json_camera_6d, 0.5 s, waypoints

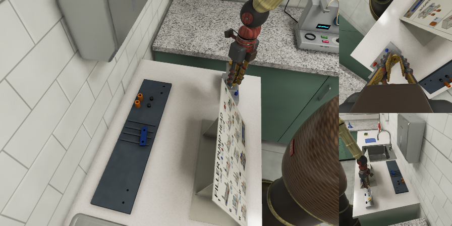R 256 -132 880, 1 60 80, -82 46 -33, 24. Base. Camera 779, -1 -59 -81
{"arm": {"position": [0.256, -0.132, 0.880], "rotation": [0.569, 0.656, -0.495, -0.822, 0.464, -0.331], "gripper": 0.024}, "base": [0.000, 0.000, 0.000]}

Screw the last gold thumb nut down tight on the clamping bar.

{"arm": {"position": [0.257, -0.125, 0.889], "rotation": [0.570, 0.657, -0.494, -0.822, 0.464, -0.331], "gripper": 0.018}, "base": [0.000, 0.000, 0.000]}
